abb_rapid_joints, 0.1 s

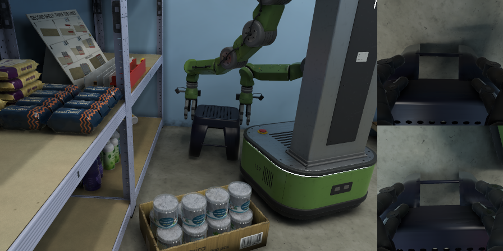R joints -42 8 15 59 149 100 38, 395 81 217, -1 -1 -100, -89 46 0, 100, tips 18 -58 146, 18 58 147, -18 58 147, -18 -58 147. L joints 17 17 18 42 152 92 -72, 530 337 222, 1 1 -100, 89 -46 0, 101, tips 18 58 147, 18 -58 147, -18 -58 147, -18 58 147. Torso joints 266. Base. Camera -952 896 817, 86 -32 -39, -34 -94 3
T_ROB_R: MoveAbsJ [-41.6,8.3,15.0,59.1,149.2,99.6,38.3], vmax, fine, tool0;
T_ROB_R: g_MoveTo 99.8;
T_ROB_R: Set_thumb [18.4,-58.2,146.3];
T_ROB_R: Set_index [18.4,57.6,146.6];
T_ROB_R: Set_middle [-18.4,58.0,146.7];
T_ROB_R: Set_ring [-18.4,-58.0,146.8];
T_ROB_L: MoveAbsJ [17.1,17.5,18.2,41.8,152.3,91.8,-71.7], vmax, fine, tool0;
T_ROB_L: g_MoveTo 100.7;
T_ROB_L: Set_thumb [18.4,58.4,146.8];
T_ROB_L: Set_index [18.4,-58.3,146.8];
T_ROB_L: Set_middle [-18.4,-58.1,146.8];
T_ROB_L: Set_ring [-18.4,58.4,146.7];
Set_torso [265.9];
Set_base [0.0,0.0,0.0];

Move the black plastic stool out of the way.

T_ROB_R: MoveAbsJ [-41.7,8.7,15.2,59.1,149.2,99.6,38.4], vmax, fine, tool0;
T_ROB_R: g_MoveTo 100.5;
T_ROB_R: Set_thumb [18.4,-57.9,146.4];
T_ROB_R: Set_index [18.4,58.5,146.6];
T_ROB_R: Set_middle [-18.4,57.5,146.7];
T_ROB_R: Set_ring [-18.4,-58.4,146.7];
T_ROB_L: MoveAbsJ [16.9,17.1,18.5,42.0,152.4,92.4,-71.8], vmax, fine, tool0;
T_ROB_L: g_MoveTo 100.3;
T_ROB_L: Set_thumb [18.4,58.7,146.4];
T_ROB_L: Set_index [18.4,-58.0,146.2];
T_ROB_L: Set_middle [-18.4,-56.9,147.0];
T_ROB_L: Set_ring [-18.4,57.2,146.1];
Set_base [4.3,-6.8,-1.1];
